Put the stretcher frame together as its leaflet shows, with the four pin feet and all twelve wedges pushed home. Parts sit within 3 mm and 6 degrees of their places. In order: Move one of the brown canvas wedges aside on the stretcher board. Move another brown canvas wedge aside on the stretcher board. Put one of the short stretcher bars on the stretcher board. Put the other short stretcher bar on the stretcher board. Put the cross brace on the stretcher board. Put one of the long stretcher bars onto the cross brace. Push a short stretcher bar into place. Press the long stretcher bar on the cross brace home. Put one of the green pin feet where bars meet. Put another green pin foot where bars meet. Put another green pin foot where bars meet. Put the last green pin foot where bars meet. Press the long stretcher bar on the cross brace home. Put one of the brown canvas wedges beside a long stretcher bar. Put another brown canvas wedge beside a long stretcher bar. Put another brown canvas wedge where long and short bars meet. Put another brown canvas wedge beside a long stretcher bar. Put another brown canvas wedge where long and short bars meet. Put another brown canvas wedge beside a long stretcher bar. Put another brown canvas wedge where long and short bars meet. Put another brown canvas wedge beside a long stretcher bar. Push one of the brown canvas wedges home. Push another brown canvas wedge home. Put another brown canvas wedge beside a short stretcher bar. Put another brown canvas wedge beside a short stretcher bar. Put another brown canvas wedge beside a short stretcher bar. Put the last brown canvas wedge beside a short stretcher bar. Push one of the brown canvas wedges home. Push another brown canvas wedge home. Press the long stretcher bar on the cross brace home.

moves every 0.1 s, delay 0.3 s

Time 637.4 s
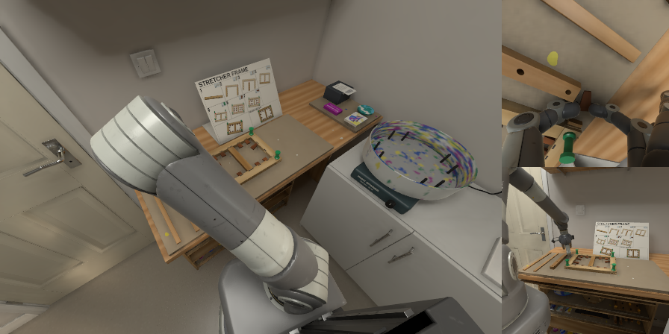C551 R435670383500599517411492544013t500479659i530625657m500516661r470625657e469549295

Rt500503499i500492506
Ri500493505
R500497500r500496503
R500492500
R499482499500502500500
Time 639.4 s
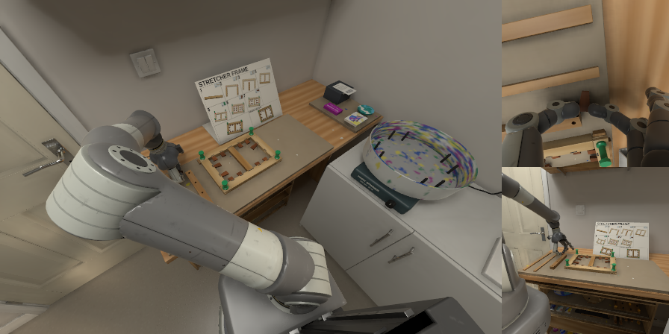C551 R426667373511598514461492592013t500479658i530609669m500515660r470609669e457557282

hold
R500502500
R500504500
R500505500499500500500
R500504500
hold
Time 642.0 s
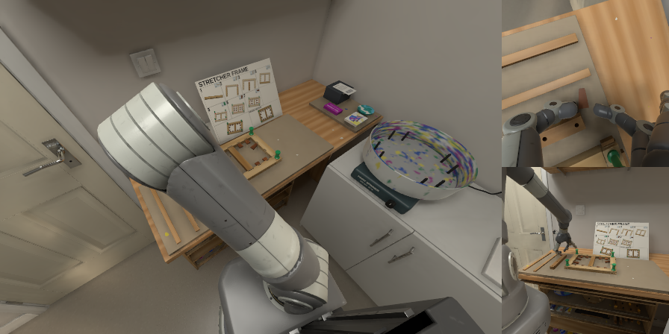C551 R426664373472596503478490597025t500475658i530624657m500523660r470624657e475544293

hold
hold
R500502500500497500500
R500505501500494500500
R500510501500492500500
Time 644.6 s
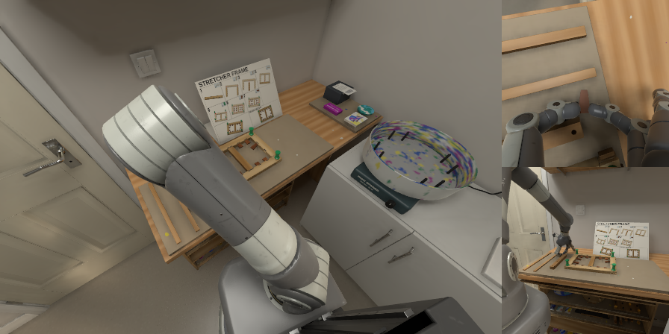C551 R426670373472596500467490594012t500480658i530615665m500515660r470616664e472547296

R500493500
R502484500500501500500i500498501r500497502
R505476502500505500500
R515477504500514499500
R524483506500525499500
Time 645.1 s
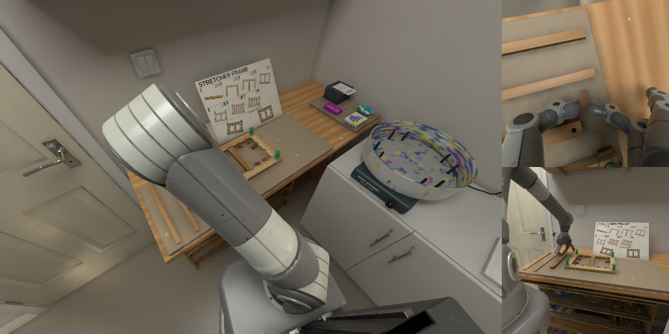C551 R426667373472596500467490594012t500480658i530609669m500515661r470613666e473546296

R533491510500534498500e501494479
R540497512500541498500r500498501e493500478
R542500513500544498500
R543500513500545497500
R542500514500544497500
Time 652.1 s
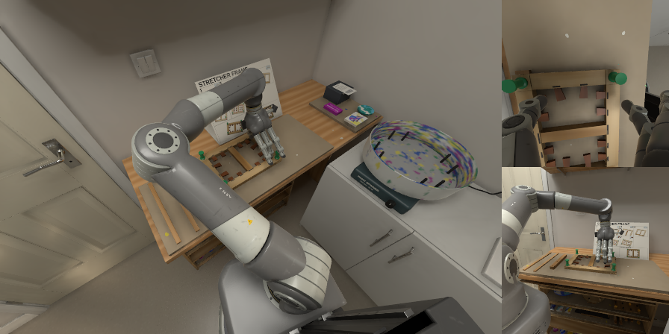C551 R512654403516599498551490414132t500420676i530624657m500576678r470625657e455577317

R498501500501499501500t500508500m500488500
R498501500t500508500m500488500
R498502500500499501500t500509499m500488500
R498502500t500509500m500488500
R498502500501499501500t500509500m500488500
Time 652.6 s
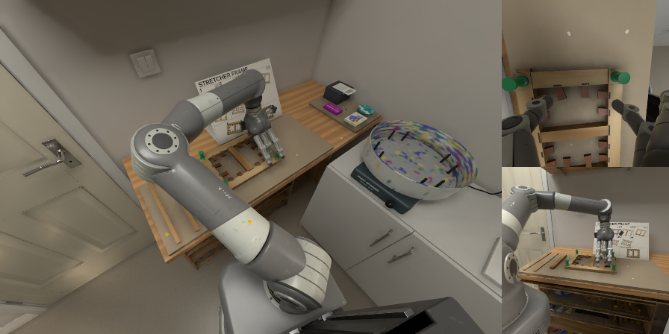C551 R511655403515599499552492415103t500431676i530624657m500557678r470625657e455577316

R498502500t500510500m500488500
R498501500501499501500t500510500m500488500
R498501500t500509500m500488500
R498502500500499501500t500511500m500489500
R498502500t500512500m500495500
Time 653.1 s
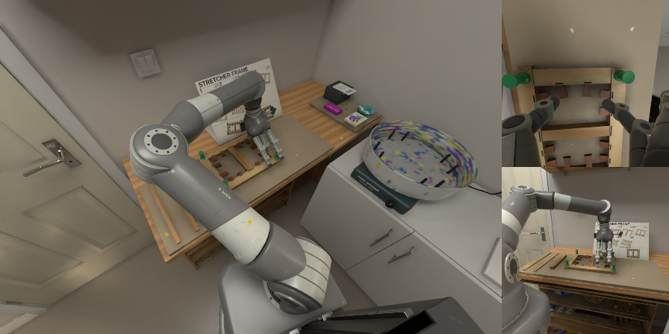C551 R510656403513599500553493416073t500443676i530624657m500539678r470625657e455577316

R498501501501499501500t500512500m500496500
R498501500t500512500
R498501500t500513500
R498502501500499501500t500505500m500498500
R498502501t500503499i500497503m500494498r500497503
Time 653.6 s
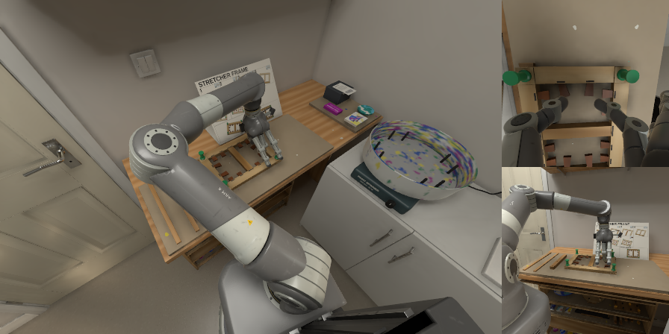C551 R508657403512599502555495417042t500460676i530624657m500525678r470625657e455577315

R499501500501499501500t500504500i500501500m500500499r500501500
R498501500t500503499i500500501m500498499r500499500
R498501500501499500500t500504499i500497502m500497499r500497502
R498502500500499501500i500495505r500495504
R498502500500499501500t500501500i500502498m500501501r500505496
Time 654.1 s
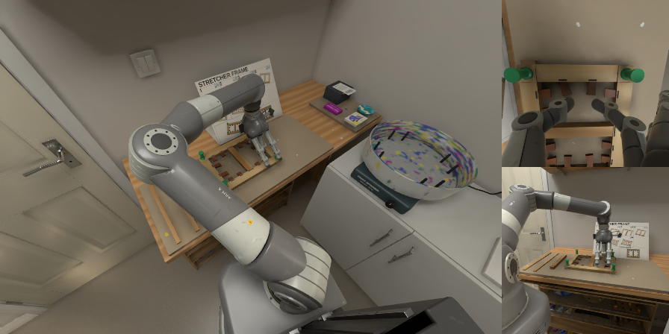C551 R507658403510599503556497417029t500470676i530624657m500522677r470624657e454576315

R499502500501499501500t500502500i500499501m500499500r500505496
R498502500t500500501i500504497m500503501r500508493
R498501500500499501500t500501501m500504501
R499501501
R499501500501499501500t500501500r500503497
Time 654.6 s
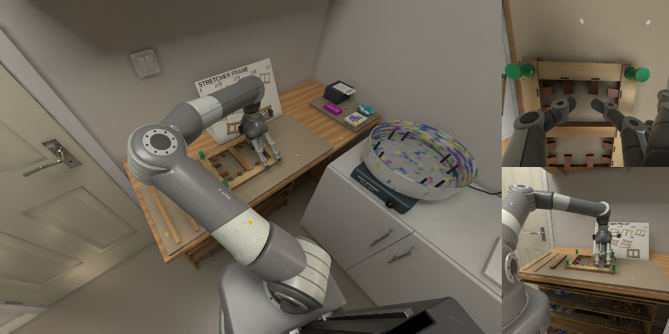C551 R506659403509600504558498418025t500472675i530622659m500520677r470620661e454576314

R498502500
R498502500r500504497
R498502501500499501500r500504496
R498502500r500502498
R498501500501499501500
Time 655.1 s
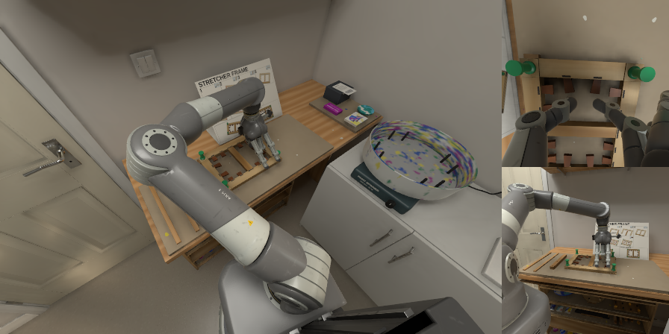C551 R505660404507600505559500419027t500473676i530625657m500524678r470622660e454576314

R498501500
R499501500
R500501500500499501500
R499501500
hold
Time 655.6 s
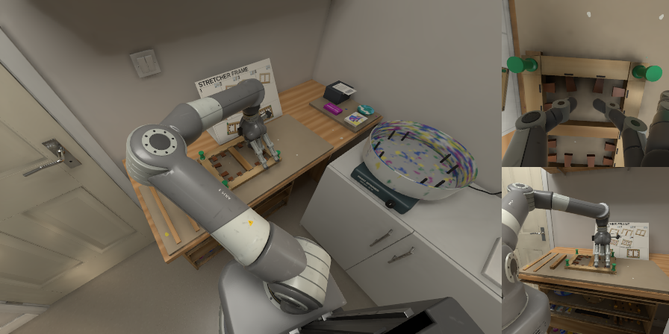C551 R504661404506600506560501420027t500473676i530625657m500524678r470625657e454576314

hold
hold
hold
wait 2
R501504501
R501507501
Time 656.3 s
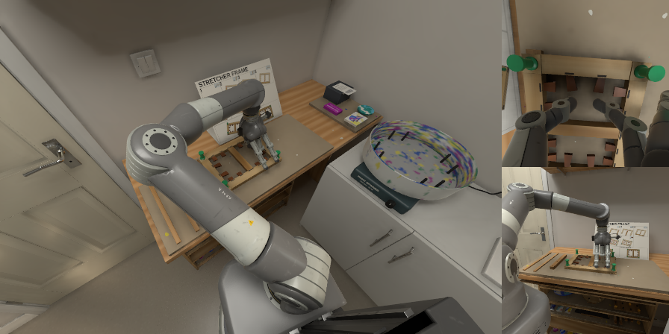C551 R504661404505600506561502421027t500473676i530625657m500524678r470625657e455575314

R501509501
R502509501
R504506503
R505501504
R506497504
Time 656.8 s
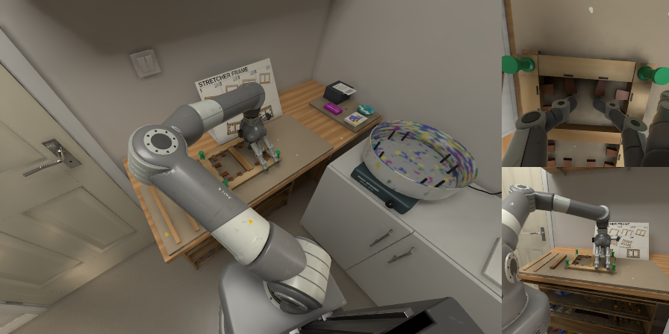C551 R504665404505600506561501421027t500473676i530625657m500524678r470625657e454577315

R506495504
R505496504
R503498503
hold
R499498499
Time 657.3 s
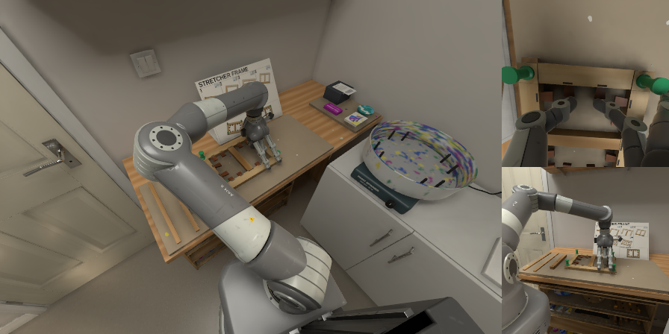C551 R507664406505600506561501421027t500473676i530625657m500524678r470625657e456577318

R498494498
R496491497
R497491497
R499493499
R500496500
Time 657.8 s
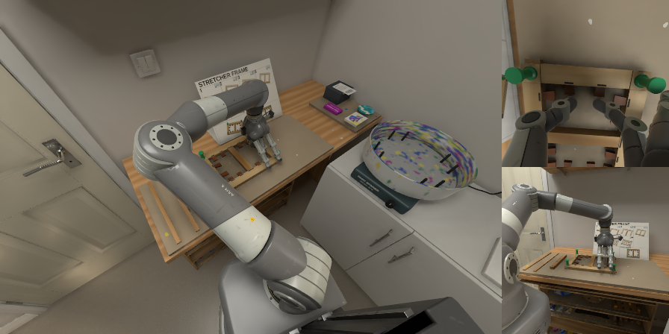C551 R507662406505600506561502421027t500473676i530625657m500524678r470625657e456576317

hold
hold
R499498499500498500500
R498496498500494500500e499498496
R495491496500484500500
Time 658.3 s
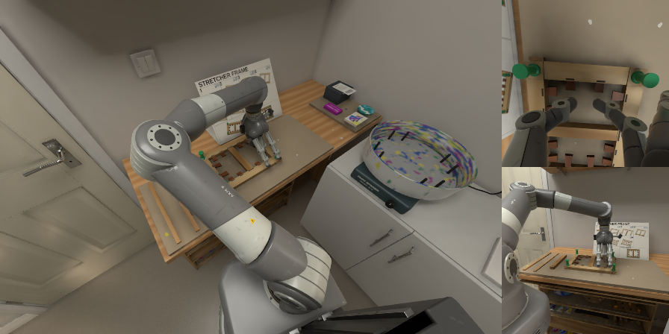C551 R506659406505600506561502421027t500473676i530625657m500524678r470625657e456574316

R491487494500474500500
R488487492500466500500
R487490490500461499500
R485495490500459500500
R485498490500459500500
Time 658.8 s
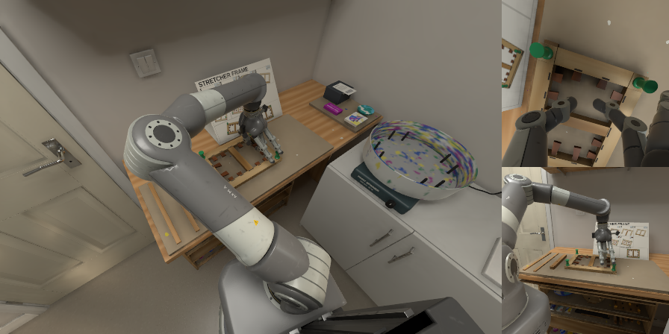C551 R502654403503600508586502449027t500473676i530625657m500524678r470625657e460565310

R486499490500459500500
R486500489500458500500
R486499490500459500500e521480493
R486499490500459500500
R485500490499459500500
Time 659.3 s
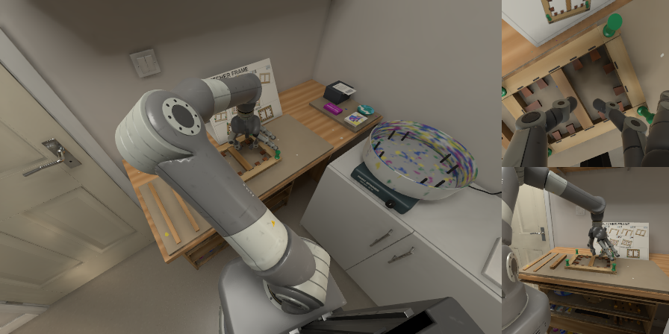C551 R495653398497600508598501519027t500473676i530625657m500524678r470625657e469552304

R485500490499458500500
R486500491500458500500
R486500491500459500500
R485500490499459500500e512494501
R485500490499459500500e510496501
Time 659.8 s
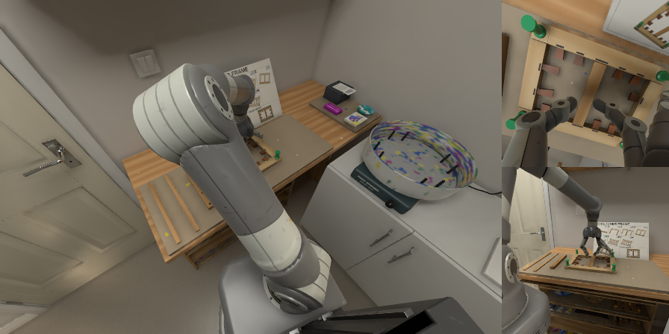C551 R487653392493600503554501584027t500473676i530625657m500524678r470625657e481542301

R485503490500459500500e509497502
R487506491500461500500e506498504
R488511492499465500500e502501506
R490516494499470500500
R492515496500479500500
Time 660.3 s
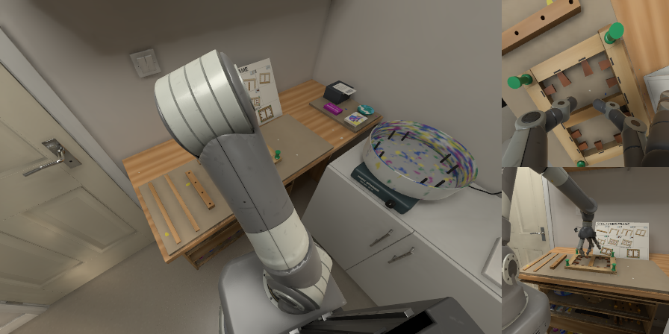C551 R479654387493600497478501597027t500473676i530625657m500524678r470625657e489539302

R495510497500488501500
R498506498500495501500
R500503499500499500500
hold
hold
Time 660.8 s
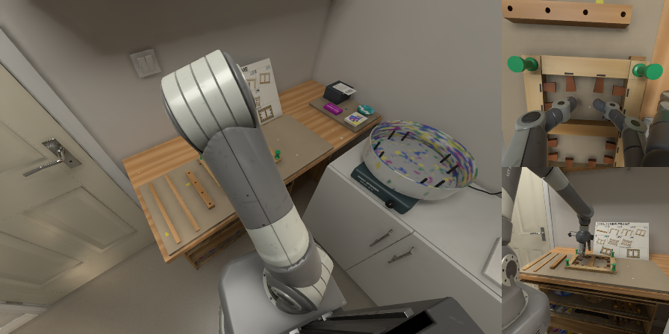C551 R474661384495600494440502580027t500473676i530625657m500524678r470625657e489540305

hold
R500503500
R499507499
R499509499500499500500
R498509499
R496505497
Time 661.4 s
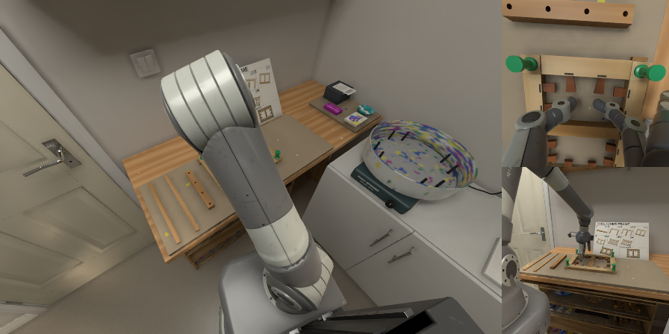C551 R474662384495600494439502580027t500473676i530625657m500524678r470625657e489540305

R495500496
R494497495
R494496496
R495496497
R496498497
